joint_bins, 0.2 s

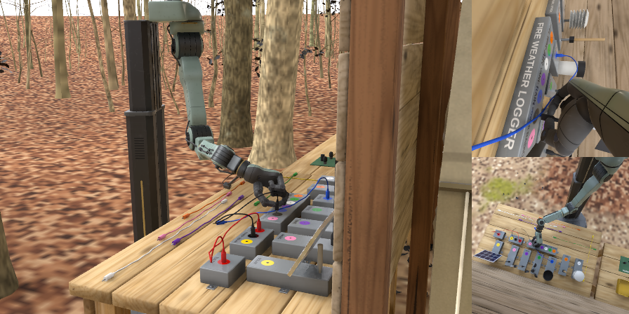R joints 67 19 77 54 -57 -128, 478 -561 78, 40 -70 -59, 88 47 4, 1, tips 23 40 129, 27 66 131, 8 54 76, -13 52 67. Torso joints 688. Base. Camera 497 -2195 625, -10 97 -23, 100 9 -2

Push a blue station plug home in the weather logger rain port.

126 125 132 123 132 126 0 128 127 128 128 129 128 128 128 128 128 128 128 128 128 128 128
